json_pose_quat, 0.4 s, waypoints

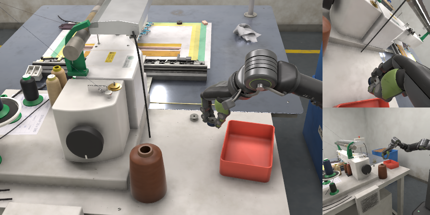R 358 -428 133, 1 -1 -100, 70 -72 1, 16, tips 16 35 112, 26 68 114, 6 66 113, -12 47 56, -25 45 51. Camera 370 331 711, 12 -80 -58, -99 -12 -4
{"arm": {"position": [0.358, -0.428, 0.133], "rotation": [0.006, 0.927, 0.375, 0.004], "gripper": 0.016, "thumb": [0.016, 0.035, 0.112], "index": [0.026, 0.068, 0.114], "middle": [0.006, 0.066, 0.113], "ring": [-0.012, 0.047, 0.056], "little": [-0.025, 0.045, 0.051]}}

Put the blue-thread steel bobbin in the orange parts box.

{"arm": {"position": [0.261, -0.442, 0.078], "rotation": [0.001, 0.939, 0.345, -0.001], "gripper": 0.002, "thumb": [0.019, 0.052, 0.106], "index": [0.024, 0.058, 0.112], "middle": [0.006, 0.060, 0.111], "ring": [-0.012, 0.047, 0.055]}}
